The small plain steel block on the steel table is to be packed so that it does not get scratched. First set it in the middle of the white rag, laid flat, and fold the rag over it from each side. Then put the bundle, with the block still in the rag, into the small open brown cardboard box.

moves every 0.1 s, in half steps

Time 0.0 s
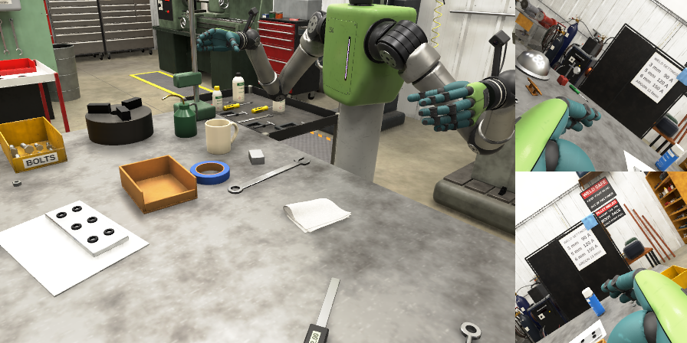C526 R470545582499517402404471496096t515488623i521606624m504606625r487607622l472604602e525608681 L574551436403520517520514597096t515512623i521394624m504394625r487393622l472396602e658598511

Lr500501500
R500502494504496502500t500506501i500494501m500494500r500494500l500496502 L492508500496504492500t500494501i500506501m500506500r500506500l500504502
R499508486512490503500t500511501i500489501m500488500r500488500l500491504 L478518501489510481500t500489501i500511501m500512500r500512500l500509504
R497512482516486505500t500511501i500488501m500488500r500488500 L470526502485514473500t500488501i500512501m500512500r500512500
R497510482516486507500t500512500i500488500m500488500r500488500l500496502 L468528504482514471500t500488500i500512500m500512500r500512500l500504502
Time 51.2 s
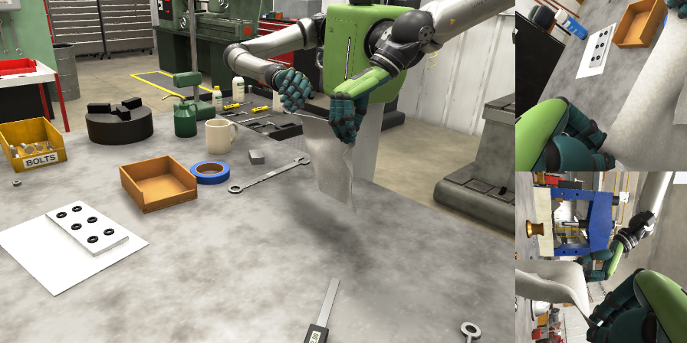C526 R519569486469535412572449454000t516538626i521553626m503549627r488547622l473549609e482562617 L543568438501598483600500506000t516460626i522446627m504448626r487453621l472451610e641493474

R496504502487470519500
R494506502487470519500
R494506504487470519500
R496504504487470517500
R496504502487472517500
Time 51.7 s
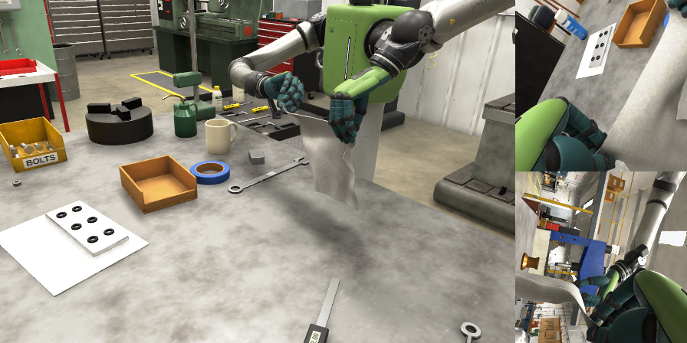C526 R519569486490519402589459483000t516539626i521553626m503549627r488547622l473549609e486575620 L543568438501598483600500506000t516460626i522446627m504448626r487453621l472451610e641493474

R496504500489474517500e517528487
R498502500495482510500
R500500500498494504500
hold
hold
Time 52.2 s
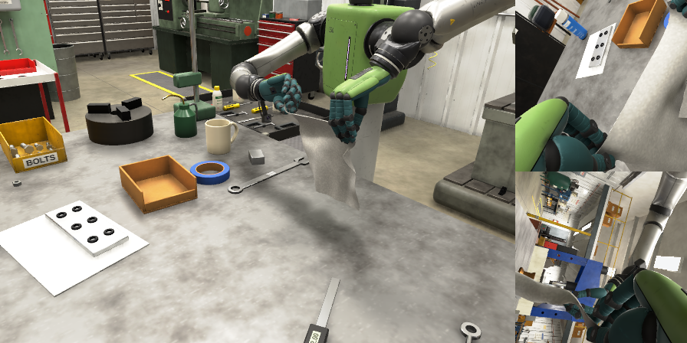C526 R519569486499515401593464494000t516539626i521553626m503549627r488547622l473549609e489578618 L543568438501598482600500506000t516460626i522446627m504448626r487453621l472451610e641493474

hold
hold
hold
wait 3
R500500502499496514500 L502494500499498510500
R500502502497494528500 L502486502497496518500
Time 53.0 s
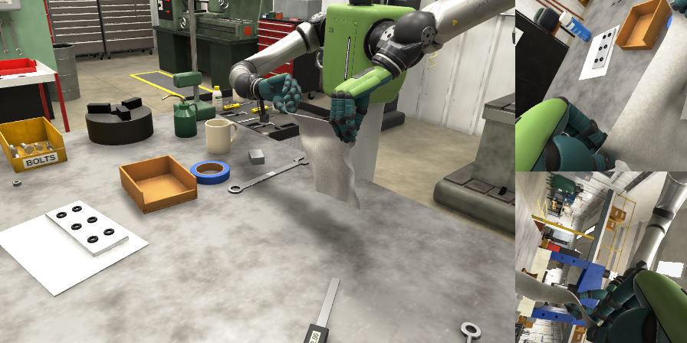C526 R519569486499514401596471495000t516539626i521553626m503549627r488547622l473549609e488577618 L543567438496598482600505507000t516460626i522446627m504448626r487453621l472451610e642494475

R500502500498494532500 L502482502497494520500
R500500500500494534500 L502484502497494522500
R500500500500494534500 L504486502497494522500
R500500500498494534500 L504484502497494520500
R498500500498494532500 L502484502497494520500
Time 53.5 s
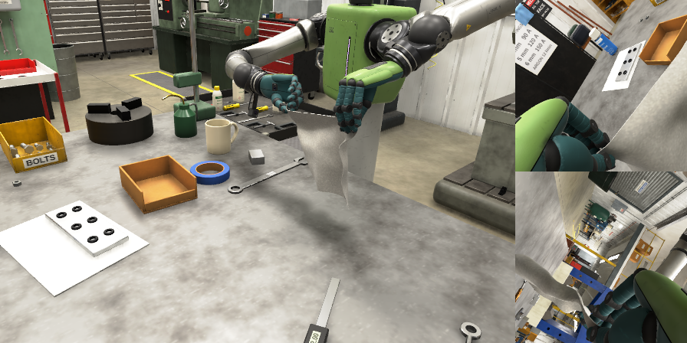C526 R519570486501512401600502501000t516539626i521553626m503549627r488547622l473549609e484567617 L543563438479595478596524512000t516460626i522446627m504448626r487453621l472451610e650496479

R498502500500494532500 L502484502497494522500
R500500500498494534500 L504484502497496522500
R500500500498494534500 L502484502497496520500
R500500500500496532500 L502486502497494520500
R500500502500496530500 L502486502497494520500
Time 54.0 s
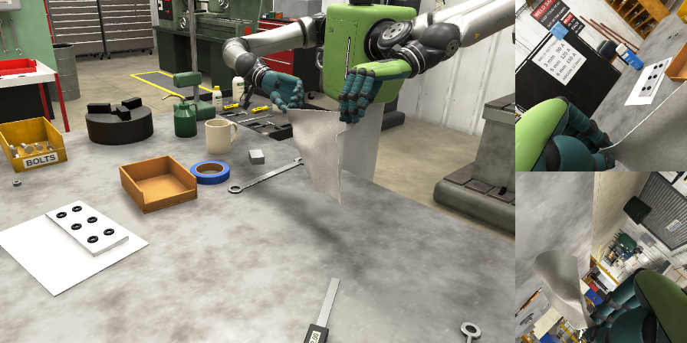C526 R519570486502510401594533506000t516539626i521553626m503549627r488547622l473549609e482556615 L543558439461588474589543515000t516460626i522446627m504449626r487453621l472451610e657500483

R500500502499496518500 L502490502499496512500
hold
R498500500
hold
hold
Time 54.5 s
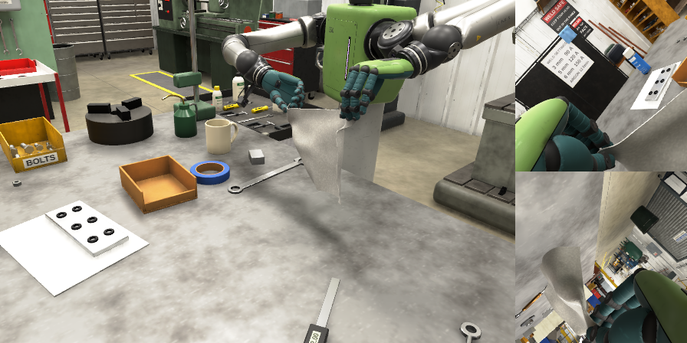C526 R519570486503510401592538507000t516539626i521554626m503549627r488547622l473549609e481554615 L543557439458587473587547516000t516460626i522446627m504449626r487453621l472451610e658500484

hold
hold
hold
R500500500500500502500
hold
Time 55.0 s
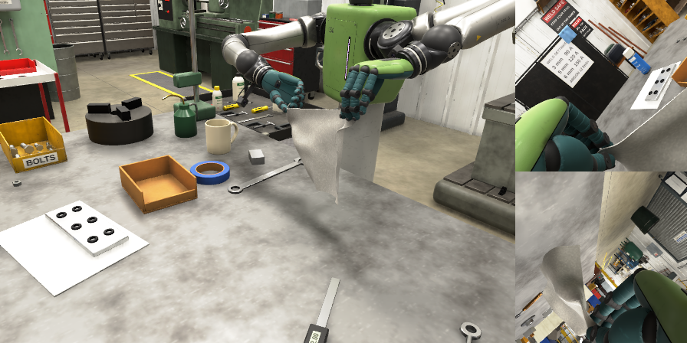C526 R519570486503510401592538507000t516539626i521554626m503549627r488547622l473549609e481553615 L543557439458587473587547516000t516460626i522446627m504449626r487453621l472451610e658500484

hold
hold
hold
hold
hold
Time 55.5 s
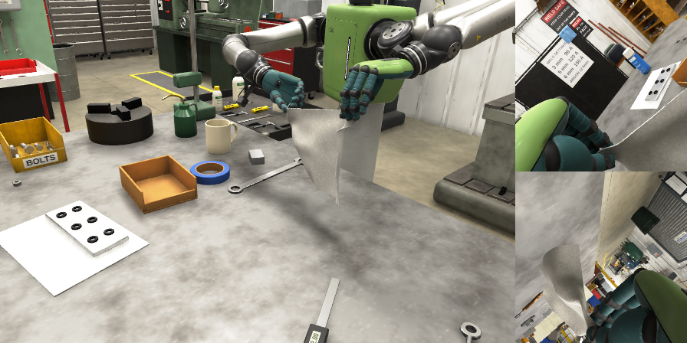C526 R519570486503510401592538507000t516539626i521553626m503549627r488547622l473549609e481553615 L543557439459587473587547516000t516460626i522446627m504449626r487453621l472451610e658500484

hold
hold
hold
hold
hold
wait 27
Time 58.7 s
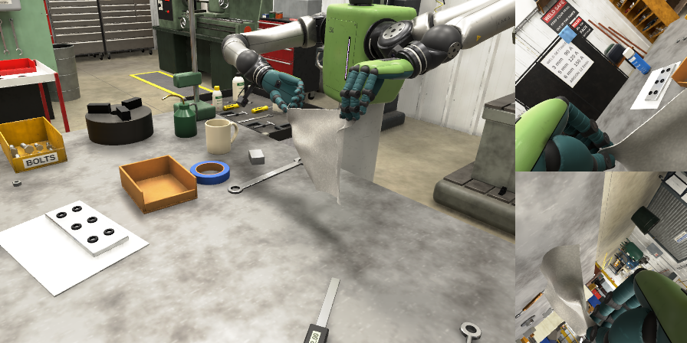C526 R519570486503510401592538507000t516539626i521553626m503549627r488547622l473549609e481553615 L543557439459587473587547516000t516460626i522446627m504449626r487453621l472451610e658500484

R500508498502504496500 L500534492503502490500
R500518496502506494500 L497566486505504478500
R498528494500508492500 L495578484507506472500e448484459
R494536496499510490500 L493572486508506470500
R492546494501514486500 L487564489508506468500
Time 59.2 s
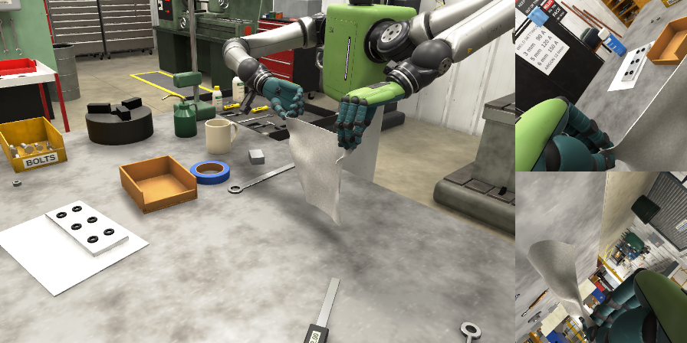C526 R518575485498510401595532501000t516539626i521553626m503549627r488547622l473549609e482557615 L543573436475595479595528515000t516460626i522446627m504449626r487453621l472451610e648498476

R487552491503520482500 L479558489506506468500
R483548489503524478500 L473550487507504474500
R479542487503526474500 L471542485505504480500
R477538483503526474500 L471538485503504484500e444508467
R477536483503528474500 L471536485503502488500
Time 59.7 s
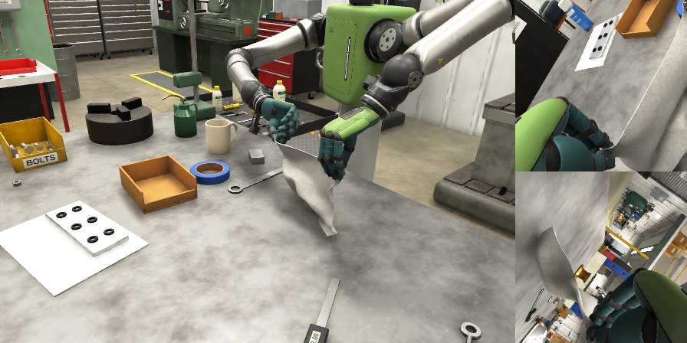C526 R512588482479516404597512480000t516539625i521553626m503549627r488547622l473549609e485567615 L536587433498599485599504511000t516460626i522446627m504449626r487453621l472451610e630498465

R477532485501528474500 L473532485502500494500
R479530485501526474500 L473532485500500496500
R477528485503526474500 L473530485
R479524485503526476500 L477526487
R487514491501516486500 L488516493
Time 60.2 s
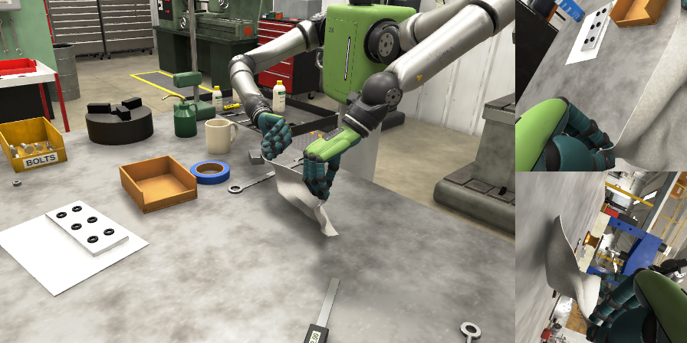C526 R505596478460525412589489457000t516539625i521553626m503549627r488547622l473549609e487571613 L529595429502599486599500511000t516460626i522446627m504449626r487453621l472451610e621503459

R496504498500506494500
L498500500
R502500500 L500500500
hold
hold
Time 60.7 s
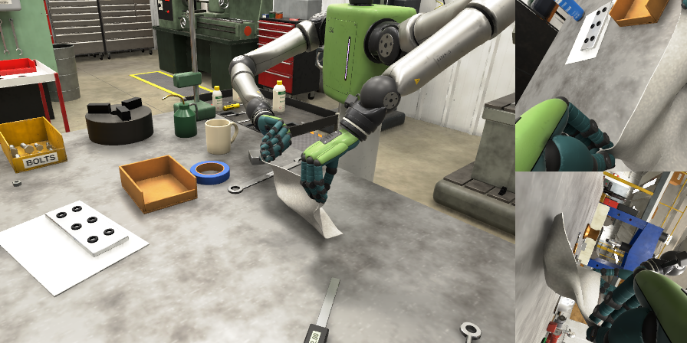C526 R505597478459526413588487454000t516539625i521553626m503549627r488547622l473549609e488571612 L529596428501599486599500511000t516460626i522446627m504449626r487453621l472451610e620504458

hold
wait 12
R492510492501512490500 L490512495
R481520487501522478500 L479522489
R479524483503526474500 L475526485e477526483
R479522485503528474500 L477524487e477524485
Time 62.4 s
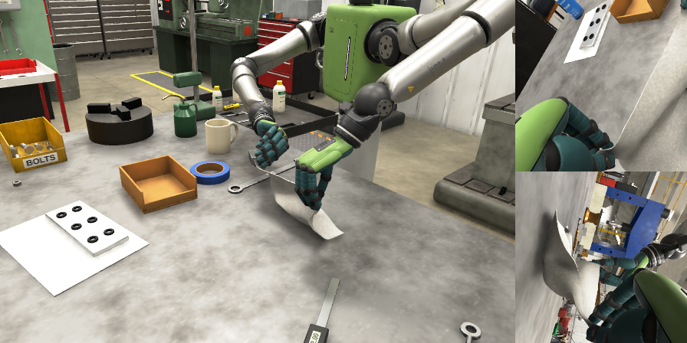C526 R501601475451533419579477443000t516539625i521553626m503549627r488547622l473549609e489572610 L525599426502599486599500511000t516460626i522446627m504449626r487453621l472451610e617508456

R479518485503528474500e513510481 L477524487e479526487
R479520485503528474500e519524485 L477522487e481526487
R479518485501526474500e521526483 L479520489e483526489
R479516485501526474500e519520481 L479520489e483526489
R479516487503528474500e519512479 L479520487e482524491
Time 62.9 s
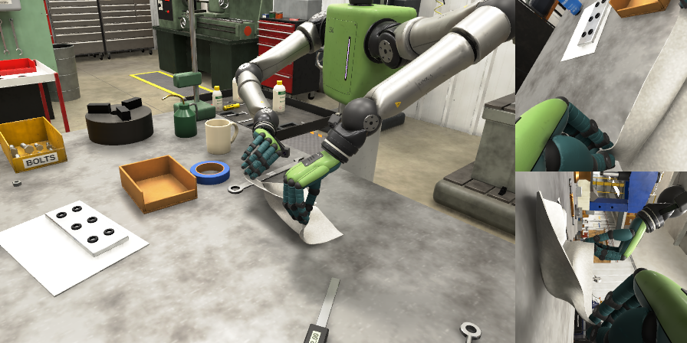C526 R495606472443548434554461425000t516539625i521553626m503549627r488547622l473549609e494577605 L519606423502599486599500511000t516460626i522446627m504449626r487453621l472451610e612515452

R481514487503528474500 L479518487
R479514487503528474500 L481516489
R479516485503528474500 L481516489
R481514485503526474500 L481516489
R479512487503526474500 L481516487
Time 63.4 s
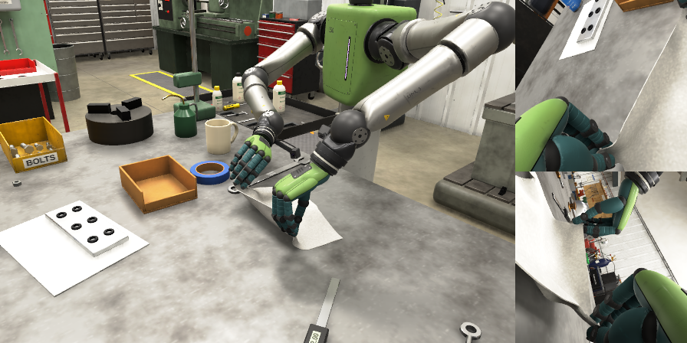C526 R490611468442564450522454414000t516539625i521553626m503549627r488547622l473549609e499579597 L514610420502599486599500510000t516460626i522446627m504449626r487453621l472451610e607520450

R477512487503528474500 L479516487
R475516485503528474500e524496467 L477518487
R471520483503526474500e522486463 L475520483
R469518484501526476500e520478461 L473522483
R479512489501516486500 L481514489i498512496
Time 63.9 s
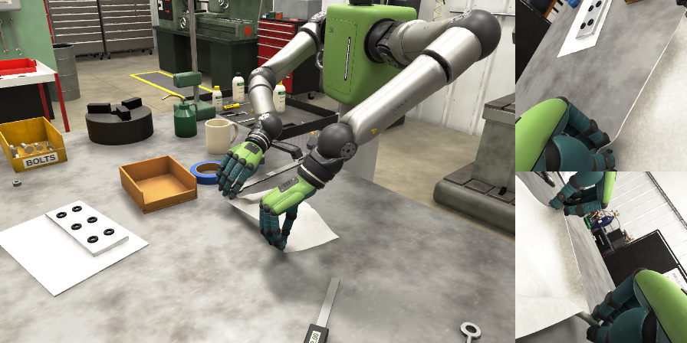C526 R483616465449579466488454412000t516539625i521553626m503550627r488547622l473549609e505576588 L507616417501599486599500510000t516460626i522446627m504449626r487453621l472451610e598523449

hold
hold
L502500500
hold
hold
hold
hold
L500500500
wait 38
Rt500510497i499495498m501498498r500504500l499504501 Lt501490497i500506498m500499499r500496501l499496500
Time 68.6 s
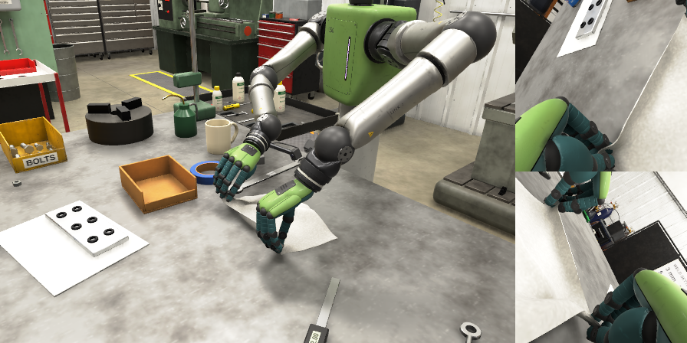C526 R482616464450580467486455412000t516539625i521553626m503550627r488547622l473549609e506576587 L506616416501599486599500510000t515460626i521446627m504449626r487453621l472451610e597524449

Rt499498498i500505499m501508498r500511501l498512501 Lt500503499i500493501m500490500r500488501l499490501
Rt499489499i500513500m501516500r500514500l499517500 Lt500513499i500488499m500483500r500484500l499483501
Rt499486499i500515500m501514499r500515499 Lt500515499i499484499r500484500l501483500
Ri500509499r500510499 Li500486499r500491499
Rt500496500i500503499l501505500 Lt500505500i500495499r500494500l501495499
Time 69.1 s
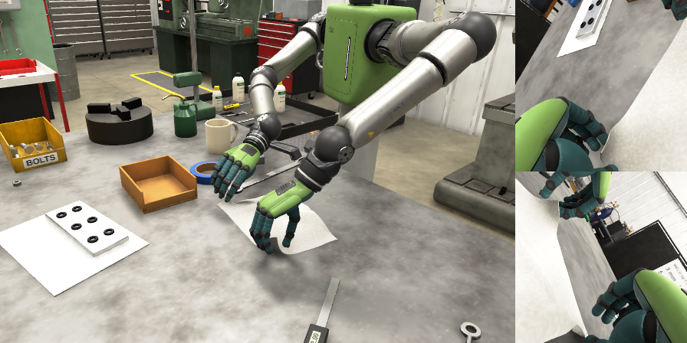C526 R482616465450580467486455412024t515527624i521567626m504566626r487565621l472566609e506576587 L506616416501599486599500510027t515474625i521432626m504432626r487434622l472431610e597524449

hold
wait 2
Ri500499500
hold
hold
R497492518 L491498484
